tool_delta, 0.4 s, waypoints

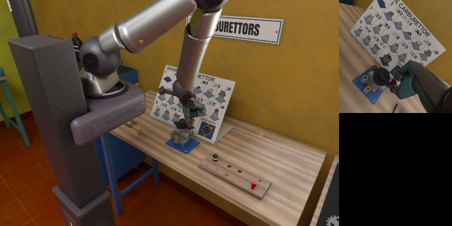R 78 525 861, 0 100 0, 43 0 90, 4, tips 15 32 124, 17 58 126, 7 45 69, -10 42 62, -22 41 56. Base. Camera 657, -1 48 87, 100 2 0

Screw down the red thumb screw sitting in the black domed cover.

R500500500500500500507t496495500i503504500m500500500r500500500l500500500 B500500500
